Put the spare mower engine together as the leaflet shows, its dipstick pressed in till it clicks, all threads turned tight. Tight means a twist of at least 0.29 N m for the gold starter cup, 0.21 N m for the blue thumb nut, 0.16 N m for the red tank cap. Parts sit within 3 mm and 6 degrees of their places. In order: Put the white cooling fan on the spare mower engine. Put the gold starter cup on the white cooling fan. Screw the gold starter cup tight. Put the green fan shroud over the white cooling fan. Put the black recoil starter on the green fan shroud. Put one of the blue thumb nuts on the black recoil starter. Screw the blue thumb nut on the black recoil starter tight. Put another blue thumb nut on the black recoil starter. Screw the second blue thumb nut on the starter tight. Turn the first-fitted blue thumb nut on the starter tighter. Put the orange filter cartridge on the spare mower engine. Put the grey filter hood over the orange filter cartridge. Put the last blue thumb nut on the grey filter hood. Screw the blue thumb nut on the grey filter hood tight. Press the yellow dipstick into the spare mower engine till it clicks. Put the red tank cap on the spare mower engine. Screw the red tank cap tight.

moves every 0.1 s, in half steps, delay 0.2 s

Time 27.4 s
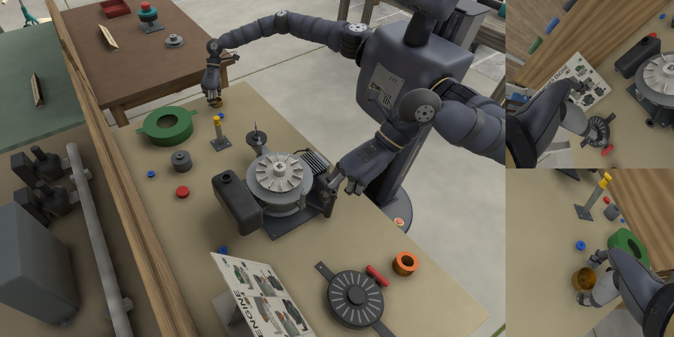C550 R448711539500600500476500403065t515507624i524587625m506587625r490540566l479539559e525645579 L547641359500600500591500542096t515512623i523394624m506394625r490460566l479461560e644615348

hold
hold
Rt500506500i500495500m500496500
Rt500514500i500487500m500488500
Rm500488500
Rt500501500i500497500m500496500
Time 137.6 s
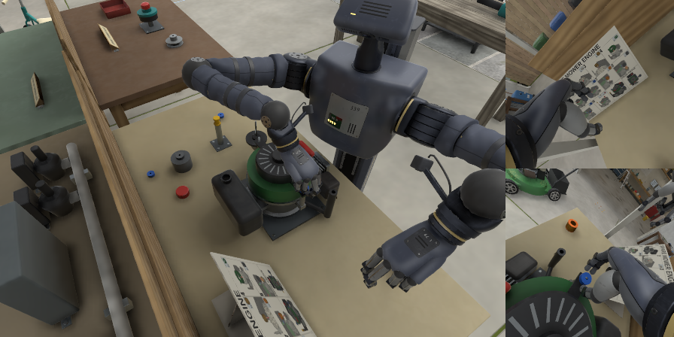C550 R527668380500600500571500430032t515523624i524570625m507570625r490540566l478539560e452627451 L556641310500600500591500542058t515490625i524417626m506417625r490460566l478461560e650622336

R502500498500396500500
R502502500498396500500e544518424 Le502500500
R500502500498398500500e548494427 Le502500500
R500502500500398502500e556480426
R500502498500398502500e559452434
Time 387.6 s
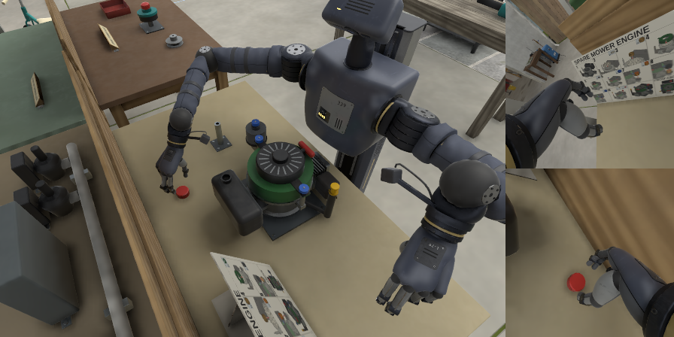C550 R426702413500600500451500413060t515509624i524585625m506584625r490541566l479539560e450647513 L557641303500600500557500582063t515492624i524415625m506415625r490460566l479461560e639635333

R502534500502500500500
R502528500
R500526500
R500518500
R500510500
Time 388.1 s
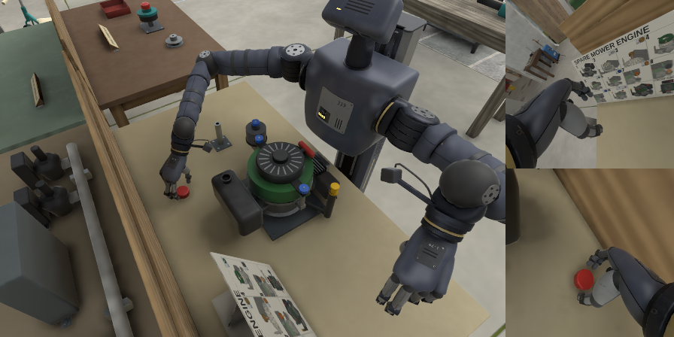C550 R427712413500600501451501413060t515509624i524585625m506584625r490541566l479539560e450651512 L557641303500600500557500582063t515492624i524415625m506415625r490460566l479461560e639635333

hold
hold
Rt500506500i500495500m500496500
Rt500514500i500487500m500488500
R500500502m500488500
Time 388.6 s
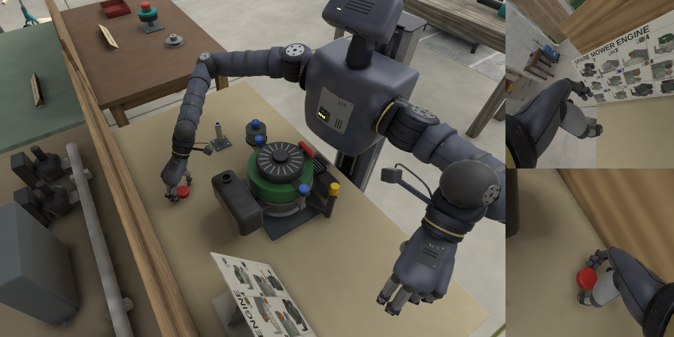C550 R427715413500600501451501413060t515509624i524584625m506584625r490541566l479539560e450652512 L557641303500600500557500582063t515492624i524415625m506415625r490460566l479461560e639635333

Rt500502500i500497500m500496500
Rt501504500i499500500r500500499l500500499
R500500500t501511498i499497499m500497498r500500497l500500497
R500496500t501517497i499493499m500494498l501500497
R500478500t501514497m500493498r500500497
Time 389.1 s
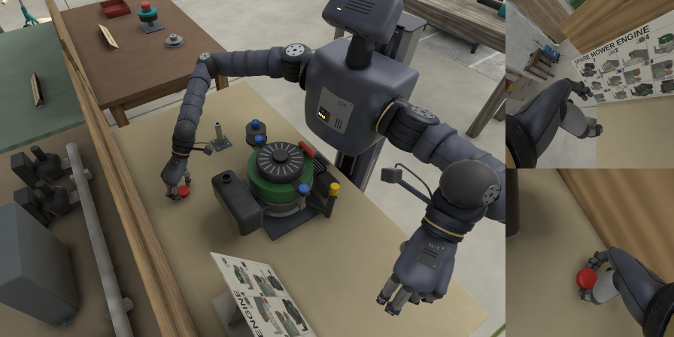C550 R427715413500600501451500413042t515519624i523576625m506576625r490541565l479539559e451652512 L557641303500600500557500582063t515492624i524415625m506415625r490460566l479461560e639635333

R500458500t501515497i499490499m500491498r500500497l501501498
R500450500l501500498e499474506
R500452500r500500497l500500498
R502466500r500500497l500500498
R500482500
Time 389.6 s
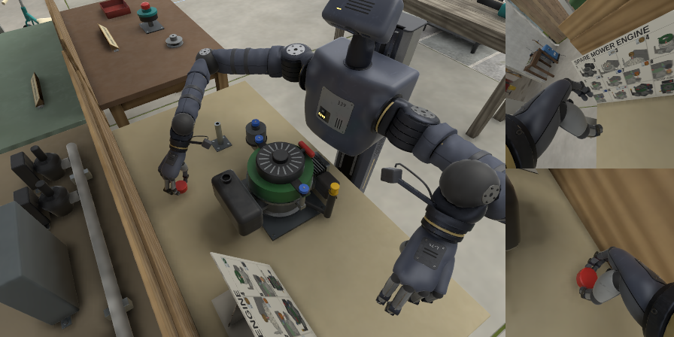C550 R427706413500600500451500413039t515521624i523574625m506575625r490540561l479540555e450649513 L557641303500600500557500582063t515492624i524415625m506415625r490460566l479461560e639635333

R498492500t501516497r500501497l500501498
R500498500
hold
Rr499501499l500501499
R502496498
R513476496500494500500
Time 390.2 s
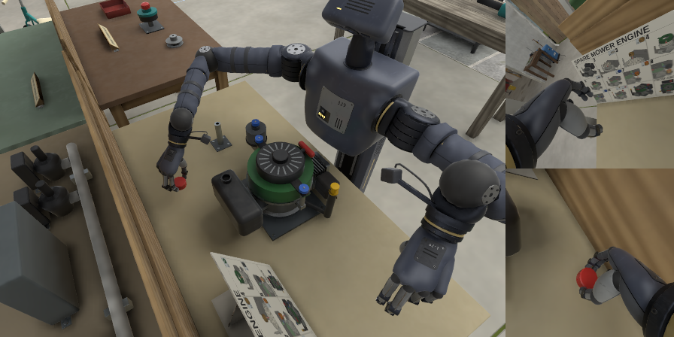C550 R427702413500600501451500413039t515520624i523574625m506575625r491541557l479540552e450647513 L557641303500600500557500582063t515492624i524415625m506415625r490460566l479461560e639635333

R526452490500488500500m500493499r500501499
R539432486500482500500
R547416483500478500500
R549410483500478500500
R549412481500478500500e498462488
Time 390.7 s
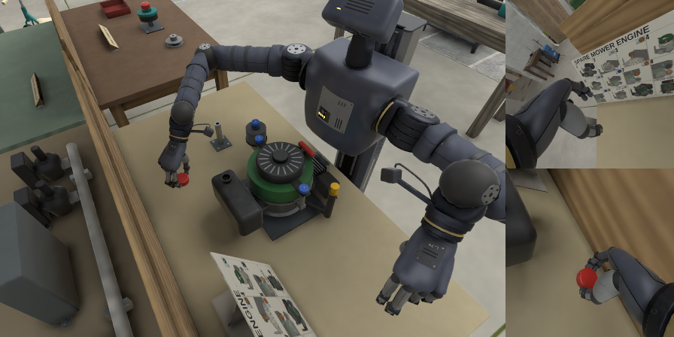C550 R432693411500600500459500409039t515520624i523574625m506575625r490542556l478541551e450644513 L557641303500600500557500582063t515492624i524415625m506415625r490460566l479461560e639635333

R551416482500478500500
R554420480500478498500
R563436475500478498500
R573456473500478500500
R584478471500478500500
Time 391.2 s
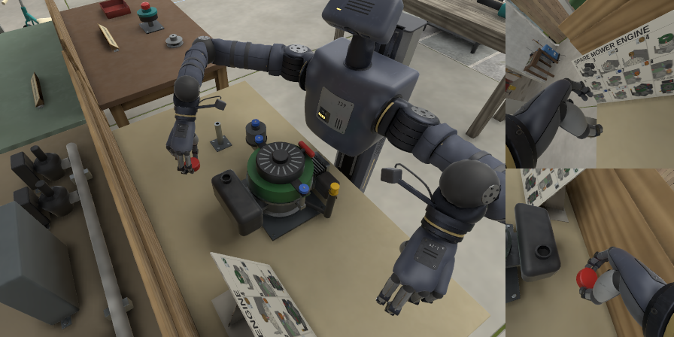C550 R447669406500600500479500402039t515520624i523574625m506575625r490543556l478541551e449634509 L557641303500600500557500582063t515492624i524415625m506415625r490460566l479461560e639635333

R588494467500478498500
R571510475500482498500e497494467
R547522483500488500500
R521522493
R506516499
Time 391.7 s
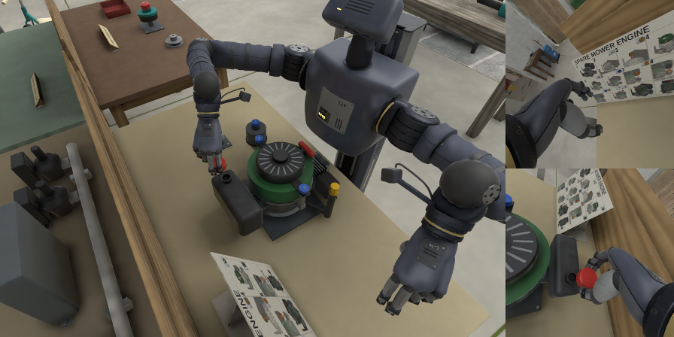C550 R468664398500600501499501400039t515520624i523574625m506575625r490543556l478541551e449631499 L557641303500600500557500582063t515492624i524415625m506415625r490460566l479461560e639635333

hold
hold
hold
Re501488504
Re507460507
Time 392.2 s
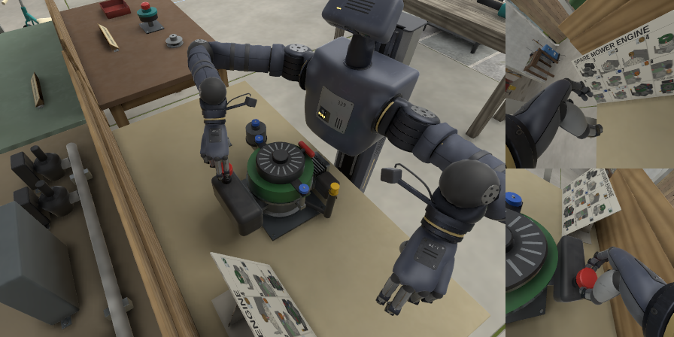C550 R471667397500600500502500400039t515520624i523574625m506575625r490543556l478541551e448632497 L557641303500600500557500582063t515492624i524415625m506415625r490460566l479461560e639635333

Re511444510
Re513442508
Re513446506
R500500500e516446502
Re520442501
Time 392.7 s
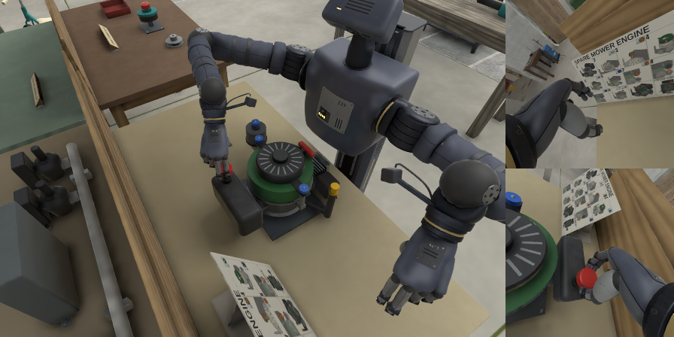C550 R471667397500600500501500400039t515520624i523574625m506575625r490543556l478541551e450622499 L557641303500600500557500582063t515492624i524415625m506415625r490460566l479461560e639635333

Re522442499
Re525444498
Re525446494
Re523454494
hold
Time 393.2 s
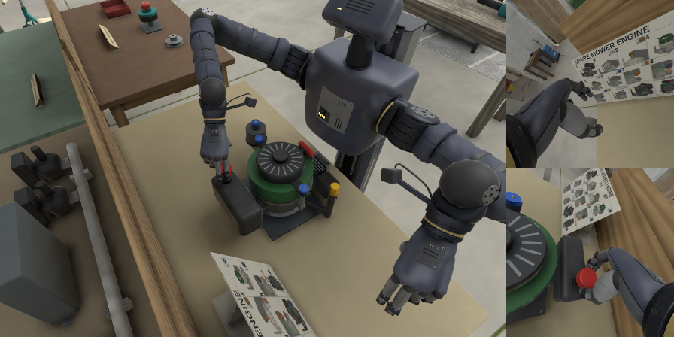C550 R471667397500600500502500400039t515520624i523574625m506575625r490543556l478541551e456606499 L557641303500600500557500582063t515492624i524415625m506415625r490460566l479461560e639635333

hold
hold
R500508500
R500518500
R500522500
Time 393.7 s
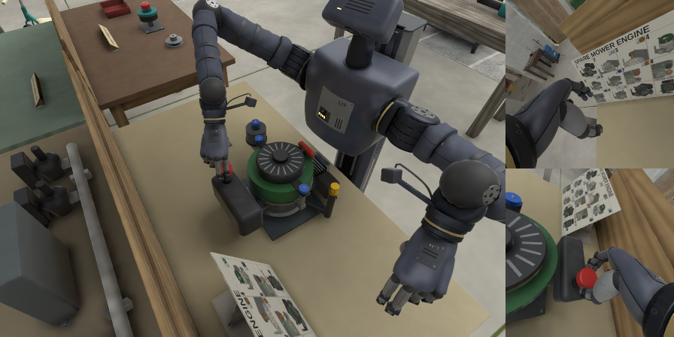C550 R471667397500600500502500400039t515520624i523574625m506575625r490543556l478541551e459600498 L557641303500600500557500582063t515492624i524415625m506415625r490460566l479461560e639635333

R500522500
R500522500
R500520500e499500496
R500516500e501498496
R502512502
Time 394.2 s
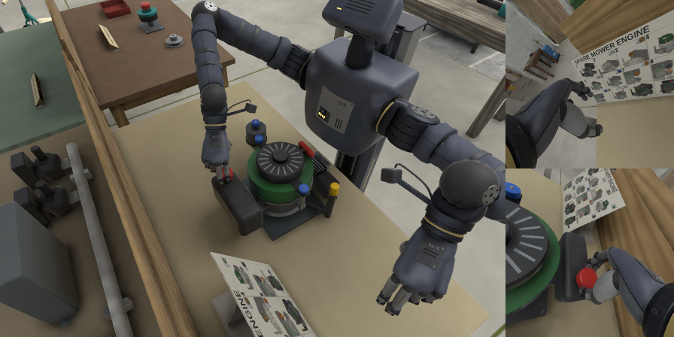C550 R471673397500600500502500400039t515520624i523574625m506575625r490543556l478541551e458602497 L557641303500600500557500582063t515492624i524415625m506415625r490460566l479461560e639635333

R502510502
hold
hold
hold
R500492502
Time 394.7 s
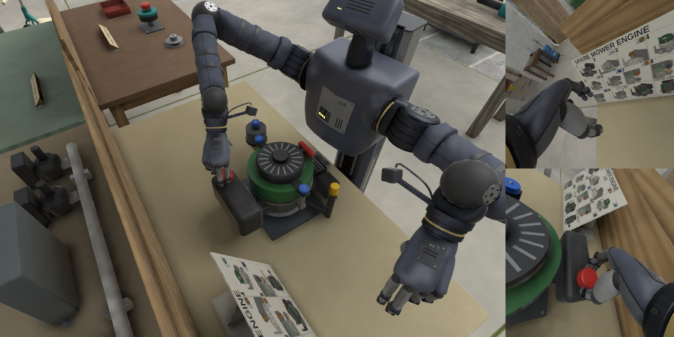C550 R471674397500600500501500400039t514521624i523574625m506575626r490543556l478541551e458602497 L558641303500600500557500582063t515492624i524415625m506415625r490460566l479461560e639635333

R500478502
R500468500498500500500
R500466502
R500476502
R500488500
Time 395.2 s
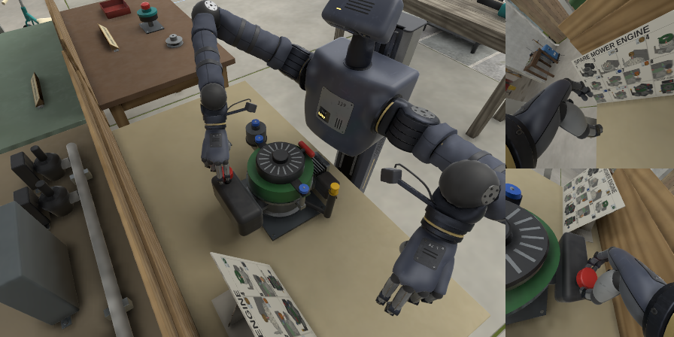C550 R471671397500600500502500400039t514521624i524574625m506575625r490543556l478541551e458601498 L557641303500600500557500582063t515492624i524415625m506415625r490460566l479461560e639635333

hold
R500498500
hold
hold
R500502500498500502500
R500506500497500506500
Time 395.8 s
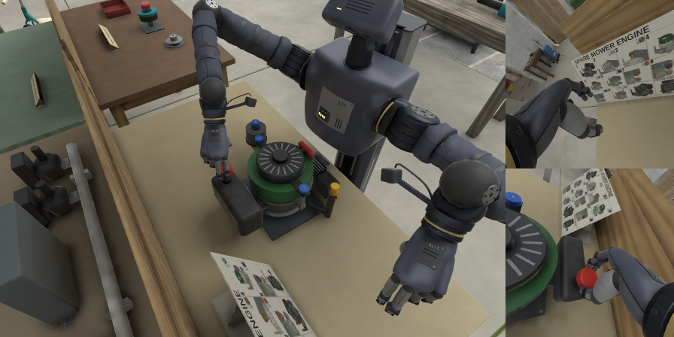C550 R471667398500600500502500400039t514521624i524574625m506575625r490543556l478541551e459601499 L557641303500600500557500582063t515492624i524415625m506415625r490460566l479461560e639635333

R502506500497500506500
R502508500495500505500
R500514500
R500520502
R500524502e490514496
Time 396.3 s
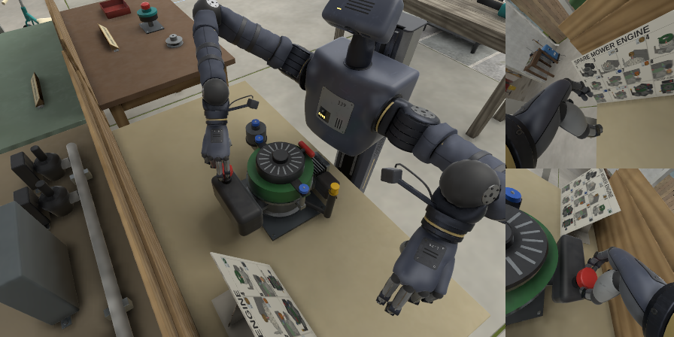C550 R471669397496600497502497400039t514521624i524574625m506575625r490543556l478541551e459600499 L557641303500600500557500582063t515492624i524415625m506415625r490460566l479461560e639635333

R500524500e488518496
R500520500e492514497
R500514500
R500508500
hold
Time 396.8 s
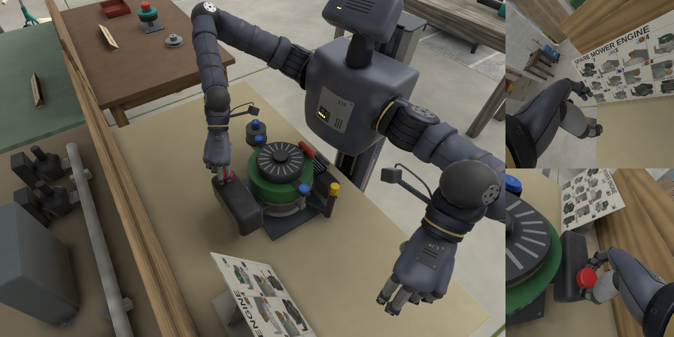C550 R471674398496600496501497400039t515521624i524574625m506575625r490543556l478541551e457603499 L557641303500600500557500582063t515492624i524415625m506415625r490460566l479461560e639635333

hold
R498504500502508498500t502517496i499491498m500492497
R496502499505518495500t502519496
R496504497505528493500i499490498e500500490
R498504500503538494500m500492498e498504490
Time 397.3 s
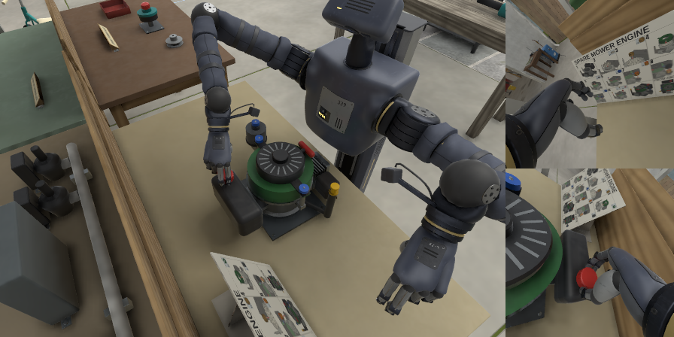C550 R471675398496600497499497400039t515521624i524574625m506574625r490543556l478541551e457603498 L557641303500600500557500582063t515492624i524415625m506415625r490460566l479461560e639635333

R498504500503554496500e495508483
R498504500502568498500e488522472
R498504500500580500500e491520456
R498504500500592500500
R498504500502600500500
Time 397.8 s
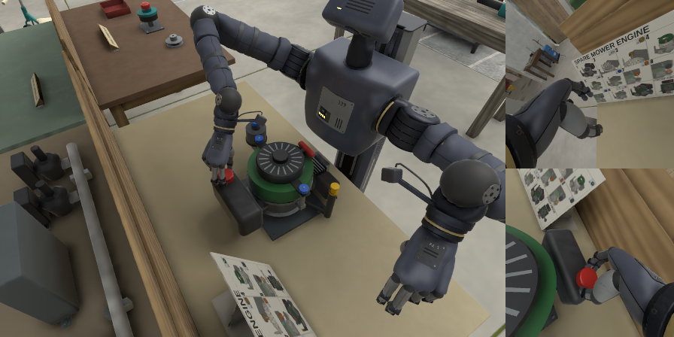C550 R471675397500600500457500410038t515520624i524573625m506574625r490543556l478541551e456605494 L558641303500600500557500582063t515492624i524415625m506415625r490460566l479461560e639635333

R498504500502604500500e530472399
R498504500502606500500
R498504500502606500500e537490405
R498504502502604500500
R500504502502604500500e536500423
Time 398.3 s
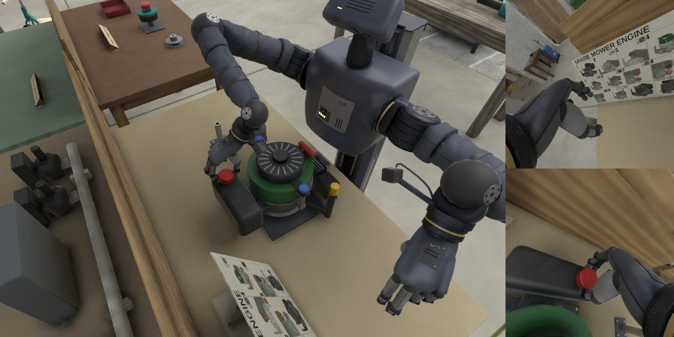C550 R471675397500600499402500481038t515520624i524573625m506574624r490543556l478541551e462601471 L558641303500600500557500582063t515492624i524415625m506415625r490460566l479461560e639635333

R500504502502604500500e535502433
R500502502500604500500
R500502502500596498500e517518456
R500502502500576498500e521502467
R500500502500552500500t502512498i499495499m500496499
